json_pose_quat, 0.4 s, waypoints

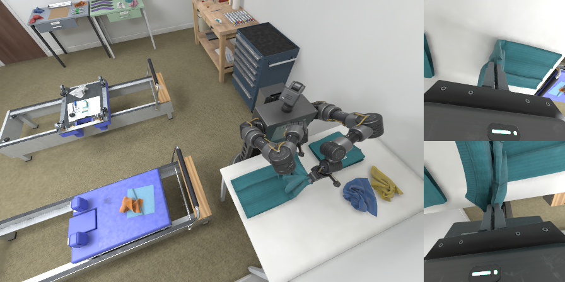R 243 -35 1070, -10 9 -99, 4 -99 -9, 4. L 468 -23 1070, 0 0 -100, 4 -100 0, 4. Base. Camera 636 -679 2081, -52 16 -84, 32 95 -2
{"right": {"position": [0.243, -0.035, 1.070], "rotation": [0.046, -0.997, -0.024, 0.051], "gripper": 0.004}, "left": {"position": [0.468, -0.023, 1.070], "rotation": [0.002, 1.000, 0.022, 0.002], "gripper": 0.004}, "base": [0.000, 0.000, 0.000]}

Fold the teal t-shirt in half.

{"right": {"gripper": 0.003}, "left": {"position": [0.467, -0.024, 1.070]}, "base": [0.000, 0.000, -0.001]}
